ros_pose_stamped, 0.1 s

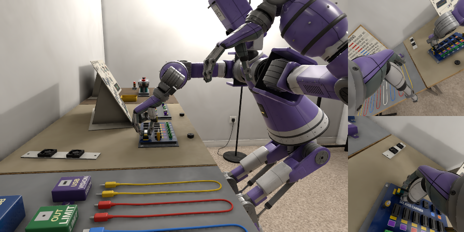R 578 159 37, 0 7 -100, 100 -9 0, 13, tips 14 29 125, 24 56 125, 5 57 123, -10 43 56. L 347 367 260, 0 0 -100, -100 0 0, 96, tips 15 12 123, 21 -106 124, 4 -106 125, -13 -107 122. Base. Camera 565 965 317, -11 -96 -26, -99 12 1
right_pose: {position: {x: 0.5776, y: 0.1589, z: 0.0372}, orientation: {x: -0.737, y: -0.675, z: -0.023, w: 0.024}}
right_gripper: {position: 0.0128}
right_thumb: {thumb_x: 0.0136, thumb_y: 0.0291, thumb_z: 0.1251}
right_index: {index_x: 0.0242, index_y: 0.0564, index_z: 0.1250}
right_middle: {middle_x: 0.0051, middle_y: 0.0573, middle_z: 0.1228}
right_ring: {ring_x: -0.0100, ring_y: 0.0429, ring_z: 0.0559}
left_pose: {position: {x: 0.3469, y: 0.3671, z: 0.2597}, orientation: {x: -0.707, y: 0.707, z: 0.000, w: 0.000}}
left_gripper: {position: 0.0960}
left_thumb: {thumb_x: 0.0151, thumb_y: 0.0120, thumb_z: 0.1231}
left_index: {index_x: 0.0211, index_y: -0.1057, index_z: 0.1242}
left_middle: {middle_x: 0.0040, middle_y: -0.1062, middle_z: 0.1253}
left_ring: {ring_x: -0.0125, ring_y: -0.1069, ring_z: 0.1215}
base: {forward: 0.0000, left: 0.0000, turn_left: 0.000}

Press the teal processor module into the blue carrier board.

right_pose: {position: {x: 0.5752, y: 0.1580, z: 0.0225}, orientation: {x: -0.738, y: -0.674, z: -0.017, w: 0.027}}
right_gripper: {position: 0.0000}
right_thumb: {thumb_x: 0.0182, thumb_y: 0.0608, thumb_z: 0.1129}
right_index: {index_x: 0.0213, index_y: 0.0437, index_z: 0.1191}
right_middle: {middle_x: 0.0051, middle_y: 0.0456, middle_z: 0.1185}
right_ring: {ring_x: -0.0100, ring_y: 0.0421, ring_z: 0.0564}
left_pose: {position: {x: 0.3479, y: 0.3673, z: 0.2593}, orientation: {x: -0.707, y: 0.707, z: 0.000, w: 0.000}}
base: {forward: -0.0001, left: 0.0000, turn_left: 0.000}
